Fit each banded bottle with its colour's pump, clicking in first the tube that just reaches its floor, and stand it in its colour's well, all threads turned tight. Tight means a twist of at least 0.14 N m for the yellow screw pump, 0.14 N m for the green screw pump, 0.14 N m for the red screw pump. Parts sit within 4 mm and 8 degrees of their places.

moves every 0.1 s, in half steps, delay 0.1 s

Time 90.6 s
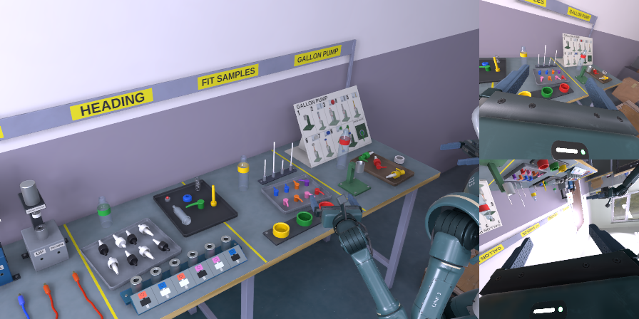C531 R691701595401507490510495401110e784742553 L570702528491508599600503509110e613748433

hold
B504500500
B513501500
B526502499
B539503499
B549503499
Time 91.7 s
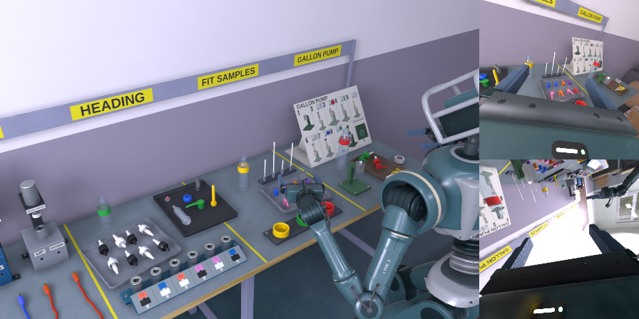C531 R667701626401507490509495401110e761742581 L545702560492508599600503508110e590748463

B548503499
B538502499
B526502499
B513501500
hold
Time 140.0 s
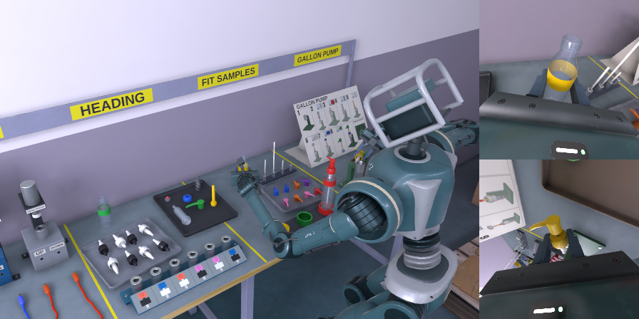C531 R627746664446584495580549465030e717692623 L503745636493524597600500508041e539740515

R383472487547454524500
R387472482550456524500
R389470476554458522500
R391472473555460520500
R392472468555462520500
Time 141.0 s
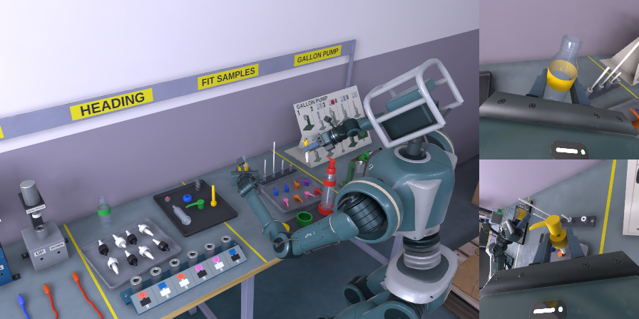C531 R565730652418556512542544579030e683679646 L503745635493524597600500508041e539740515

R419474466555478513500
R431478472547484510500
R450484481534488507500
R471492489521492505500
R488496496510498503500
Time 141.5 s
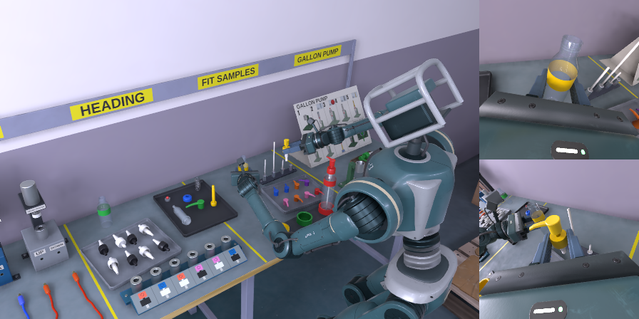C531 R545724643410541518522506597030e665684650 L503745635493524597600500508041e539740515

hold
hold
hold
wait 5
R502500501
hold
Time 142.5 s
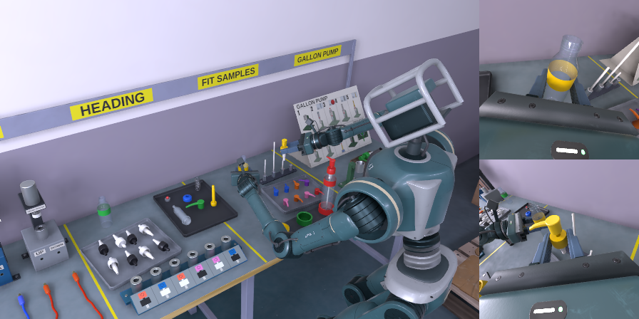C531 R543723642410538519520500598030e663685650 L503745635493524597600500508041e539740515

hold
hold
R493500500500502500500
R483500500500508500500
R467500501502516501500e457502501
R457498501502522504500
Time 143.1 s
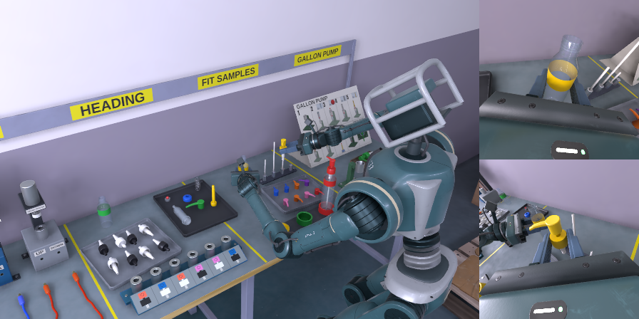C531 R541723643410538521523500597030e661686650 L503745635493524597600500508041e539740515

R447496501502526504500
R443498503501526506500
R451500509502520504500
R464502516500512503500
R477502515
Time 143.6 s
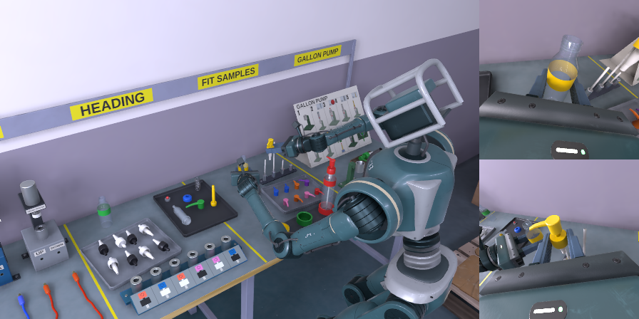C531 R527723644415534541543500590030e643689648 L503745635493524597600500508041e539740515

R487502511
R494500505
hold
hold
hold
hold
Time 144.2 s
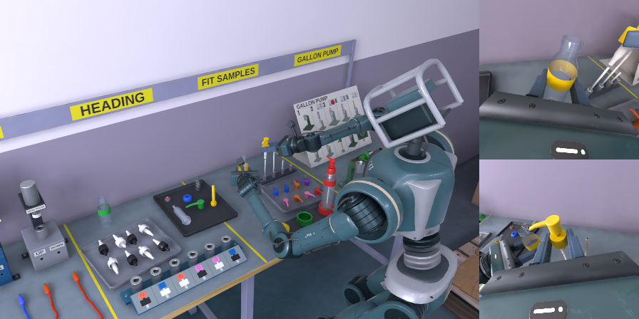C531 R524723646416534542545500589030e640690647 L503745635493524597600500508041e539740515

hold
R500502500
R498504499
R498506499
R500508500
R501510498
R501510498
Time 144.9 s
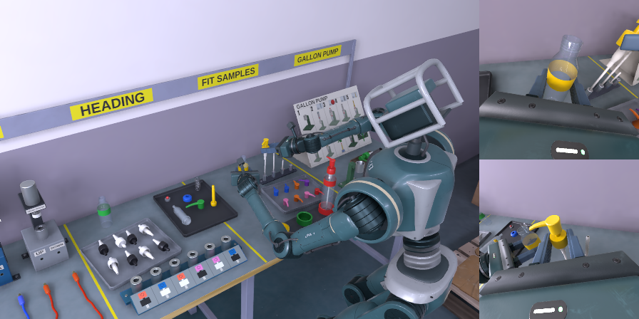C531 R524725646416534542545500589030e640691647 L503745635493524597600500508041e539740515

R500510500e496496499
R499510502e496496499
R500512500e498506499
R500512500500500497500
R502516501
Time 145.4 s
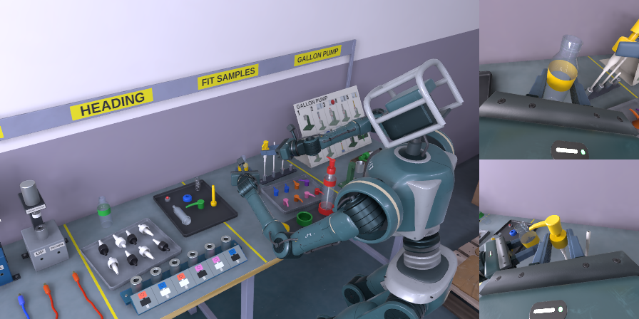C531 R524727646416533542545500589030e639692647 L503745635493524597600500508041e539740515

R502520501498500496500
R502526501
R502528501497500493500
hold
hold
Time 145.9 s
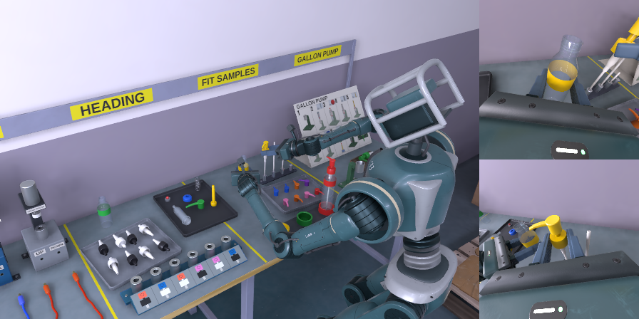C531 R524727646416534542544500590030e639692647 L503745635493524597600500508041e539740515

hold
R503522502 L499496502
R503518502497500498500 L500484500
R502508501498500499500 L506460492500502500500
R503496500500500500500 L514436481500506500500e491500486
R503486500 L525418462500510500500
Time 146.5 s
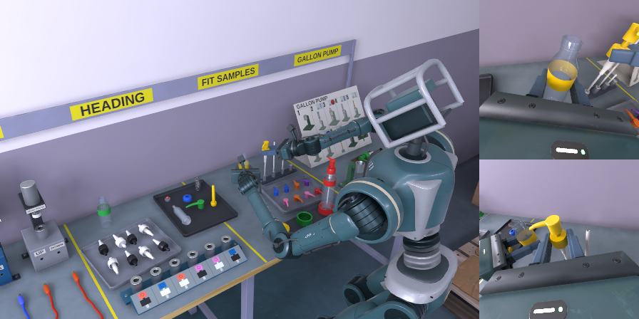C531 R524727646416534542544500590030e640692647 L504740635493524597600500507041e538740514

R500478500 L539408447500514500500
R500476500 L543426445498518499500
R500478500 L540452452498518499500
R500478500 L533476457500518500500
R500474500e503476502 L530496462500518500500
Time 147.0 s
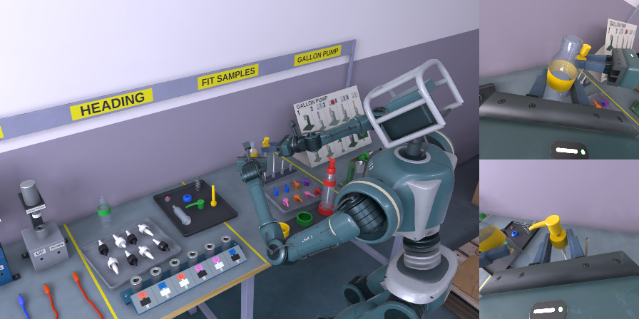C531 R524722646416534542544500590030e640689648 L513720622506525597600500494041e532739506

R502458494 L525510469500518500500
R505442484500498497500 L523518472500518500500
R513430458500490497500 L522524474500518500500
R521422431498484496500 L520524475500518500500
R526418417497484493500e508442496 L518518476500516500500
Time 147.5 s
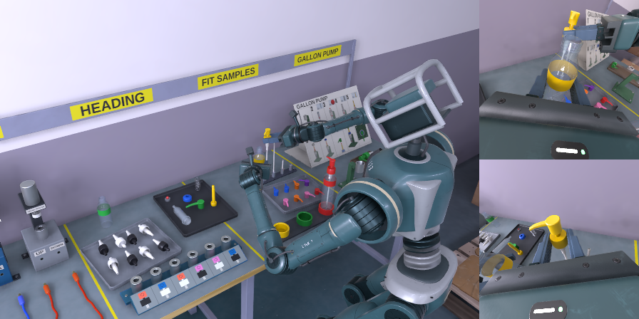C531 R526709641415535539541500591030e642681648 L520723613522525594597500477041e532741498

R524420416499484494500e507436493 L515512479501514498500
R524420416499482494500 L515502483501512498500
R526420417499482494500 L513496485500510500500
R522428425498484496500 L508494489499508502500
R517438436498486496500 L505496494500504500500
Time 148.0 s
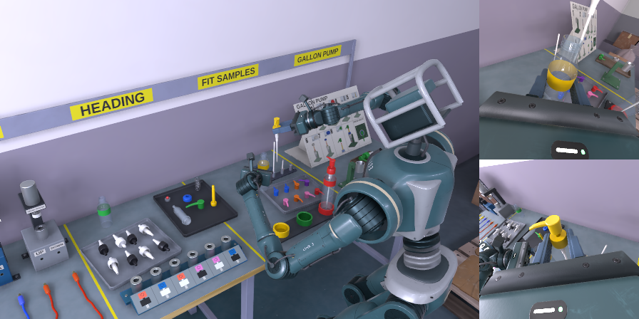C531 R532686618412540524526499596030e644665646 L524725607534524591594500465041e532741494

R513458455500490497500
R509476474498494499500e503476492
R503488490e502486497 L500500500
R500496497
L500500500
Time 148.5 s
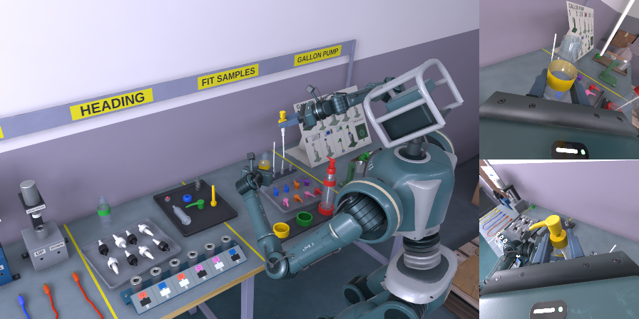C531 R535676607411542517518500598030e644657644 L525725606536524590593500463041e532741494

hold
hold
R493492500502500501500
R484484495502500504500
R470468490503500507500
R458458487503500507500
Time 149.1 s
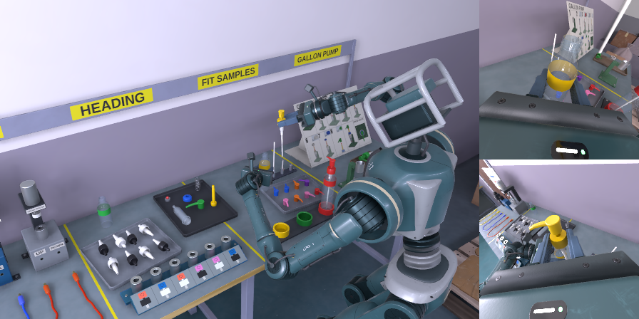C531 R534674607410541517518500598030e643657643 L525725606536524590593500463041e532741494

R452462485503500507500
R452474485503500507500
R459494488
R470512490
R482528494e485508497
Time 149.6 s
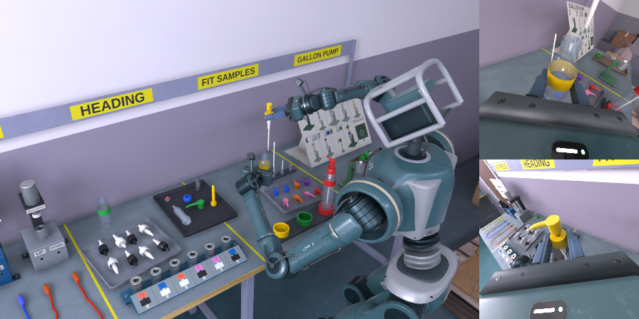C531 R521666603408536518519499598030e632654639 L525725606535524590593500464041e532741494

R494540498e493514503
R502550501e497524508
R502558501e496530509
R502562501e493534510
R500564500e493536510
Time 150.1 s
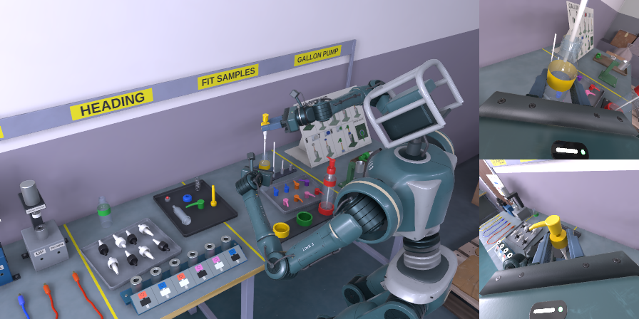C531 R519678603408536518518499598030e629660639 L525725606536524590593500463041e531741494

R502560501e494534508
R500552500e495530506
R500534500
R500520500
R502510501
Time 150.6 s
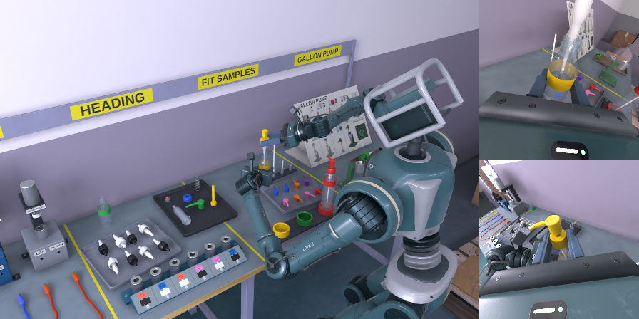C531 R519693603408535518518499598030e627668641 L525725606536524590593499464041e531741494

hold
R500500500
hold
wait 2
R500504500
R500510500
